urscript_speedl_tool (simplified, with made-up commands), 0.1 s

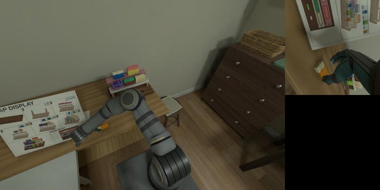R -285 705 364, 40 88 25, -52 0 86, 49, tips 13 9 105, 20 70 105, 5 70 105. Base. Camera 734, 0 74 67, 100 0 0

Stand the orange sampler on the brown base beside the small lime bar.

speedl(in_tool([0.019, -0.002, 0.067, 0.00, 0.00, 0.00]), a=5)
rq_move(99)
set_thumb([0.000, 0.000, 0.000])
set_index([0.000, 0.000, 0.000])
set_middle([0.000, 0.000, 0.000])
set_base([0.000, 0.000, 0.00])
